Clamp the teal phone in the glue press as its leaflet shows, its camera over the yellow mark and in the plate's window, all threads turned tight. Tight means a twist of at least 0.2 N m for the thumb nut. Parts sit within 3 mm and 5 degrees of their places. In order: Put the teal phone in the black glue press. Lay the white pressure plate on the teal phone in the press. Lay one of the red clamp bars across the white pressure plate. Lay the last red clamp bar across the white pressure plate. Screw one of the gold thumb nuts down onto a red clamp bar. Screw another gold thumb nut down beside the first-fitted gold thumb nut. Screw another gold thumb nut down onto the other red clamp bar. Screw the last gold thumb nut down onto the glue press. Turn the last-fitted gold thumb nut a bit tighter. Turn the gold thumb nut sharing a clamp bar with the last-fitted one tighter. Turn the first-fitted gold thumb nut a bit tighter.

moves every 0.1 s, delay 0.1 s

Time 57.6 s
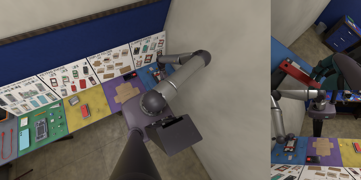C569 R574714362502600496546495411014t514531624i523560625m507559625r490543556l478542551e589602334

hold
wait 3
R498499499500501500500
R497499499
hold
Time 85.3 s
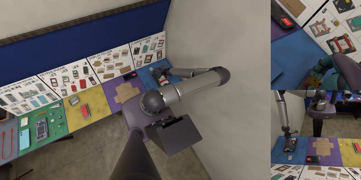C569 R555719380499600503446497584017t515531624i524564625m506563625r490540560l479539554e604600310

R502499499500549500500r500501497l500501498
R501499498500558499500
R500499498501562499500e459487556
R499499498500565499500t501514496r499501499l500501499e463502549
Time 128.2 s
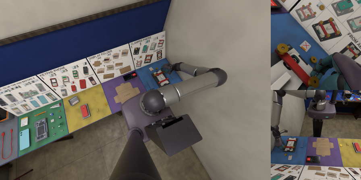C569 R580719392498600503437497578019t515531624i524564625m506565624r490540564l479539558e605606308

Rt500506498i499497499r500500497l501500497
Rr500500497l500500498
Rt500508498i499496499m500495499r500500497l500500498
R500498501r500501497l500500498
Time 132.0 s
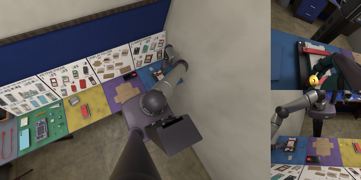C569 R580718393500600497506497400028t514527624i524570626m505570626r490542557l478541551e578630343

R499499497500426499500i499505500m501504500r500499506
R498499497500425499500r500499504l501499506
R498499497500425499500i500499500e519465488
R498499497499426500500i500499500r500500502l500500503
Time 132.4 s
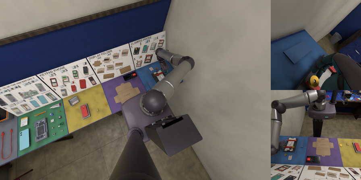C569 R580718393503600498581497441040t514519624i523575625m506574625r490540562l478540557e583619341

R498499496500426500500r500500502l500500502
R498498496500426500500r500500502e522462476
R498499495500426500500r500500502e523463471
R499499495500426500500r500500502l501499501e523466467
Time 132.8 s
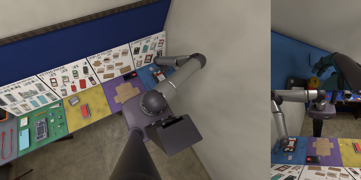C569 R580719392504600500597496523040t515519624i523574626m506574625r490540564l478540559e591606333

R501500496500426500500e523469463
R502499496500426500500e523474459
R503499497500426500500e523484457
R504499497500426500500
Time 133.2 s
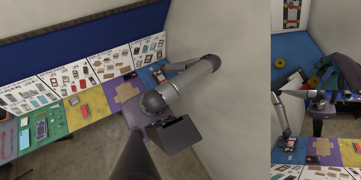C569 R580719392503600502545497589040t515519624i523574626m506574625r490540566l479539560e598597321

R505498499501426501500
R504499500501426501500
R503499500500433501500t500511500i500488500m500488500e515531473
R502499501500445501500
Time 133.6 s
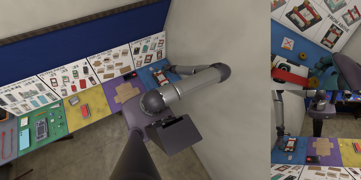C569 R580719392500600503454497589028t515525624i524568626m506568626r490540566l479539560e604601309

R501499502500462501500t500511500i500487499m500487499
R500499503501479501500i500496499m500500499
Rt501502499m500498499l500500499
Rt501509497i499496499m500495498r500501498l500500498
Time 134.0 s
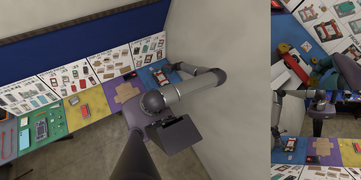C569 R580718392498600503433497574020t515528625i524563625m506564625r490540566l479539560e605607309

Rt501516495i499492498m499492497r500500497l501500497
Rr500500497
R500499500500503500500t500517495i498491497m500492497r500500497l501501497
R501498499500513500500r500500497
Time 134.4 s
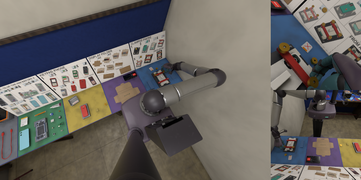C569 R580718392498600503433496574018t516529624i524562625m506562625r490540562l479539556e605607309

R501498498500526500500r500500497l500500498
R502499498500545500500r500500497l500500498
R501499497500561500500
R500499497500571499500m499491497r500501497l500501498e484470529
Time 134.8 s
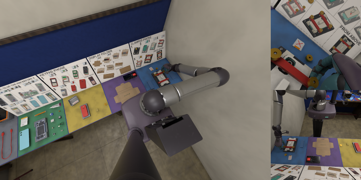C569 R580718392499600503470496595017t515530624i524562625m507563625r490540559l479540554e604601309

R499499497500575499500
R498499497499575499500e475494546
R497499497499575499500i499492498r500501499l500501499
R497499498499575499500e475518544
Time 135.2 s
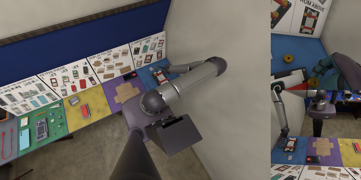C569 R580718392501600503554497584017t514530624i524562625m506563626r490541557l478541552e597597322

R496499499499575499500
R497499499499575500500r499501499l500501499e475534538
R497499500499575500500
R497499500499576500500e477539527
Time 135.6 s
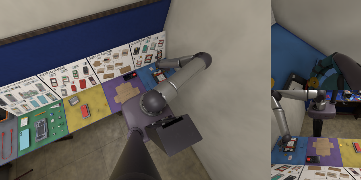C569 R580719392503600501599497512017t514530624i524561626m506563626r490542556l478542551e589607335

R497499500499576500500
R498499500499575500500
R498499501499575501500
R499499501500575501500e481538512
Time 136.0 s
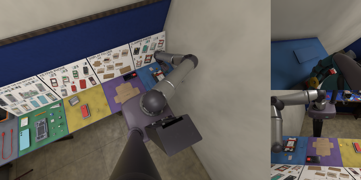C569 R580719392503600498572496431017t514530624i524561626m506563626r490542556l478542551e582620342

R499499501500575501500
R500499501500575500500m499489495r500501500
R500499501501573500500
R500499500501563500500
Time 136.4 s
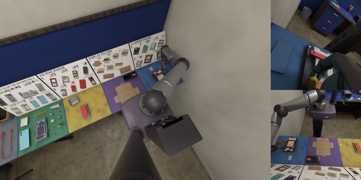C569 R580718392500600496494496400017t514530624i524562626m506563626r490543556l478542551e577630344

R500499500502547500500t501511497i499493498m500492497
R499499501501519501500t500504499i500498499m500497499
R499499501501490500500t500499500i500501500m500501500
R499499501501462500500t500497500i499503500m500503500
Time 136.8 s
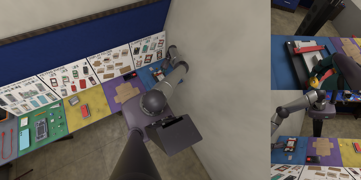C569 R580718392499600496461496408020t515529624i525563626m506564626r490543556l478542551e578633342

R498499500501443500500t499495500i499505500m500505500
R499500499500432500500t500490500i500512499m500510500r500498503l501498503
R499500498500427500500t500493500i499511499r500496505l500499503e509475499
R499499498500427500500i500506499r500499505l501498505
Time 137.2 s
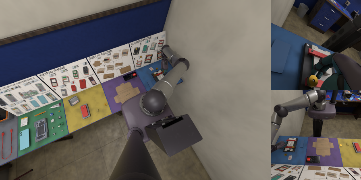C569 R580719392501600497530496405038t515521624i524575625m506573626r490541559l478541553e579626343

R499499498500428500500i500499500m500501499r500500503l500499503
R498499498500428500500r500500502
R498499497500428500500r500500502l500500502e519464485
R498499496500428500500r500500502
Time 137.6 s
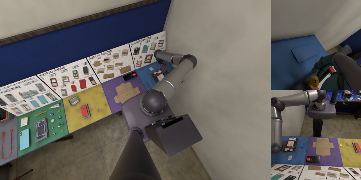C569 R580719392503600498591497460039t515520624i524574625m506574625r490540562l478540556e584615340

R498499496500429500500r500500502e521464477
R499499496500429500500r500500502l501500502e521466474
R499499496500429500500r500500502e522467469
R500499496500429500500e522470466
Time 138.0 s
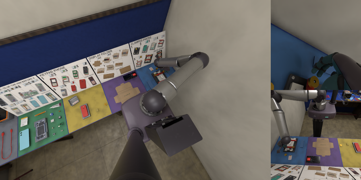C569 R580719392504600501586497550039t515520624i524574625m506574625r490540565l479540559e591603332

R501499496500428500500e523475461
R503499497500428500500e524483457
R504499497501428500500
R504499499501429501500
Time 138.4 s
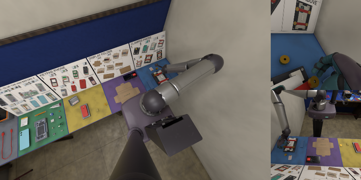C569 R580718392502600503520497598039t515520624i524574625m506574625r490540566l479540559e599595319

R503499500501430501500t500506500i500494500m500495500
R502499501500440501500t500512500i500488500m500489500
R502499501500454501500t500511500i500488500m500489500
R501498502500472501500t500510500i500494500m500490500
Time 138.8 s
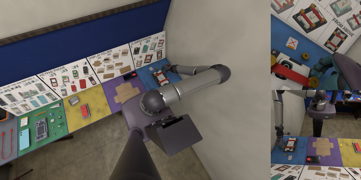C569 R580718392499600503454497589020t515529625i524563626m506564625r490540566l479540559e604602308

Rt500499500i499499500m501500500
Rt500506498i499497499m500499499r500500499
Rt500513495i499493497m500496497r500500497l500500497
Rt500518494i499492497m500494497
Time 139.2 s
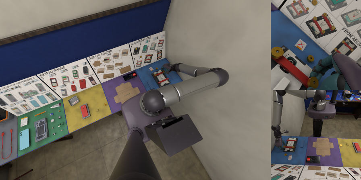C569 R580718392499600503448497585019t516529624i524562625m506563625r490540564l479540558e605605308

Rr500500497
R501499500501507500500t501524491i498489496m499491496r500500497l501501498
R502498500501518500500t501527489i498487495m499489495l501501498
R502498499501534500500t501528489i498486495m499488495r500500497l501501498
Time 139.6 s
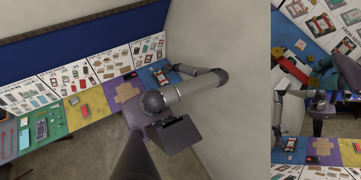C569 R580719392498600503454496589016t516531624i524562625m506563624r490540561l479540555e605604307

R501498499500551499500l500500498e488473522
R501498499500564499500i497487496m500487495r500501497l500500498e481472535
R500499498500570499500l500500498
R500499498500571499500
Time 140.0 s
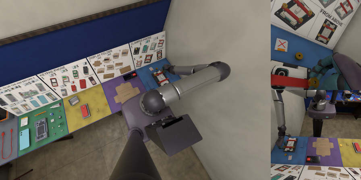C569 R580719392500600504517496599016t513531624i524560625m506563625r490541558l479541552e600597316

R499499499500570499500t505528489r500501498l500501499e474503545
R499499499499566499500
R499499499499560499500e479518534
R500499499499554500500
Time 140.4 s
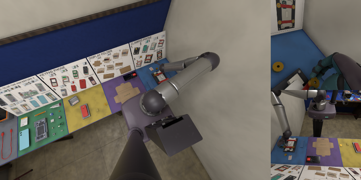C569 R580718392503600503581496558016t512531624i524560625m507564625r490542556l478542551e593599330

R500499498499548500500
R500499498499543500500
R499499497499540500500t508527489i498489496m499485493r499501500e488521516
R499499497500538500500
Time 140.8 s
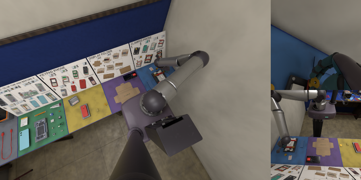C569 R580719392503600501599497509015t511531623i524559625m507564625r490542556l478542551e588606336

R499499497500537500500
R499499497500534500500
R499499497500528500500t509527490m498483493
R499499497500520500500
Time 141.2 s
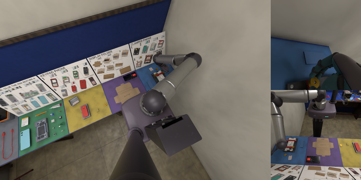C569 R580720392504600500595496470015t512532623i525559625m508565625r489543556l478542551e584613339

hold
Rt511527489l500500499
hold
hold
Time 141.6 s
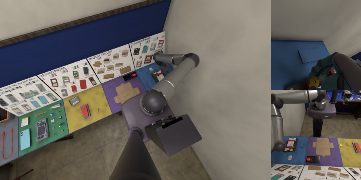C569 R580720392504600499592496461015t512532623i525560625m507564625r489543556l478542551e584614340

R499499498500505500500
R499499498500511500500
R499499499500519500500t512527489i496488495m498484492
R499499499500523501500
R499499498500523501500
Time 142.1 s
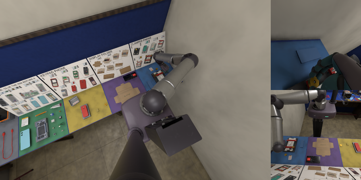C569 R580720392504600499586496449015t512532623i525560625m506564625r489543556l478542551e582616342

R499499498500519500500t513526489i496487495
R498499498500512500500
hold
hold
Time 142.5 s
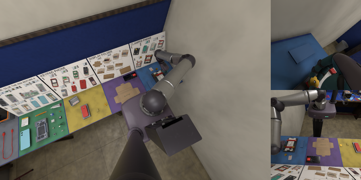C569 R580720392503600498574496433015t513532624i525560625m506564625r489543556l478542551e581619342

hold
R498499498500506500500
R498499498500511500500
R498499498500519500500
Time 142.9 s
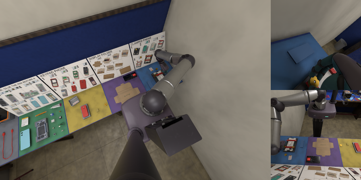C569 R580720392503600498572496431015t514532624i525560625m506564625r489543556l478542551e580619343

R498499498500524501500t513527489m500485493
R498499498501524501500
R498500498501520500500
R498499498500513500500
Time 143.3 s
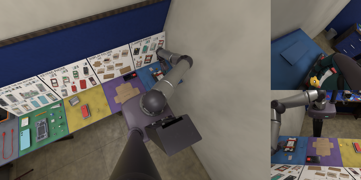C569 R580720392502600498551497414015t515532624i525560625m506564625r489543556l478542551e579623343

R497500498
Rt498521491i496486494m499481491
Rt490509496i497488496m499486495
Ri498488496
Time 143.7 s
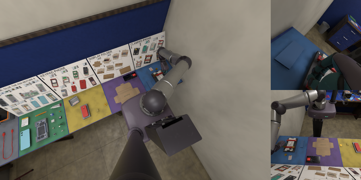C569 R580720392503600496545496411000t529549618i523557624m506560624r489543556l478542551e578624344

R494499501501499501500t490508497m499489495
Rt490505498i498490496m500490495
Rt489502499i498492497m500492496
Rt489499501i499494498m500493497
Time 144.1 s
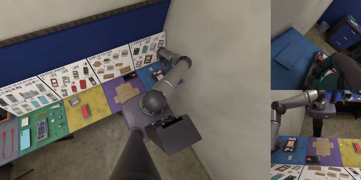C569 R581720392503600497545496411000t528549618i523557625m506560625r489543556l478542551e578624344

R494499501t488495503i500496499m500495498
R497497501t488493503i500497499m500496498
R498495501t488491504i499498499m500497499
R498491501t488490504m500498499
R497488501i500499499l501500501
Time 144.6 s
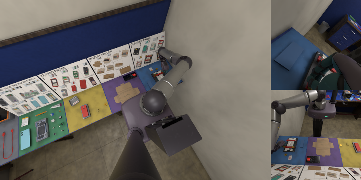C569 R581719392502600497545496411000t527545621i523557625m506561625r489543556l478542551e579623343

R497487501t489494502i500498500m500497499r500500501
R498488500l501499502
Rt497499500i500500501r500499502
Rl500499502
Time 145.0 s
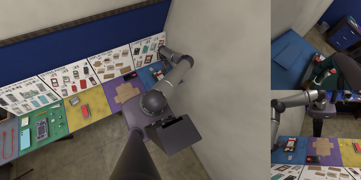C569 R581715392502600497545497411003t516539623i523555625m506558624r490542558l478541552e581620343

Rt499497501i500502500m501501501r500498508l500498507
Rt499500500i500500499m501500500r500499505l501499505
Rr500500502l501500502
Rt500501500r500500498l501501498
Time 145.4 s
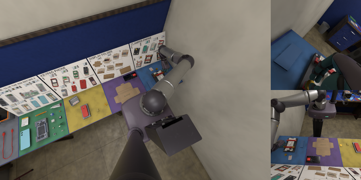C569 R581715392502600497546497411004t515538623i523556624m507558624r490541562l479540556e580620343

Rr500500498
R500500498r500500498l500500498
R500500497l500500499
hold
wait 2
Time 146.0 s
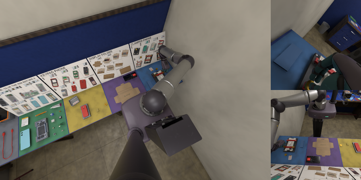C569 R581715392502600497546497411004t515538623i523556624m507558624r490541561l478540555e581620343

R498499499
R497499499t500496501i500505501m500504501r500500501l501500501
R496499500t500488501i501512501m500511501r500500502l500500502
R496499500t500484501i501516501m500514501
Rt500487500m500511500r500500502l500500502
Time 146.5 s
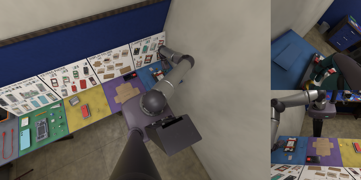C569 R580715392502600497546497411025t515528624i524567625m507568625r490541562l478540557e580620343

Ri500506500r500500502
Rt500497500r500500502l500500502
Rr500500502
hold
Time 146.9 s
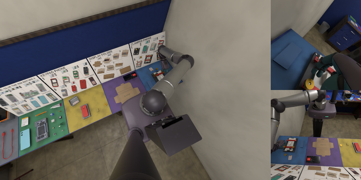C569 R580715392502600497546497411038t515520624i524573625m507574625r490541565l478540559e580620343

Rr500499501l501499501
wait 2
R499499499500491500500
R499499498500480500500e504494498
R499499498500466500500
R499499498500456500500
